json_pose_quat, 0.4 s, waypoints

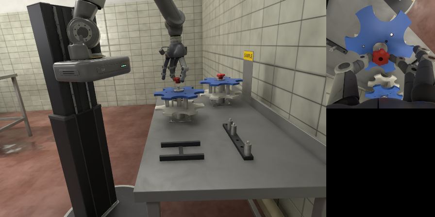R 319 333 233, 1 0 -100, -88 48 0, 44, tips 0 -34 176, 30 95 176, 0 32 178, -30 95 176. Base. Camera 775 -623 401, -48 82 -30, 87 48 -7
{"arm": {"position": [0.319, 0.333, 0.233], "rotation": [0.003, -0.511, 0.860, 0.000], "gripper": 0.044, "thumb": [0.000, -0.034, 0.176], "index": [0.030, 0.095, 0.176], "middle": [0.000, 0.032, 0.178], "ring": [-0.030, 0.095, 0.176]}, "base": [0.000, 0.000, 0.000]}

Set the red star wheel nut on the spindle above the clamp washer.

{"arm": {"position": [0.319, 0.334, 0.224], "rotation": [0.003, -0.511, 0.860, 0.001], "gripper": 0.029, "thumb": [0.000, -0.023, 0.173], "middle": [0.000, 0.015, 0.173]}}
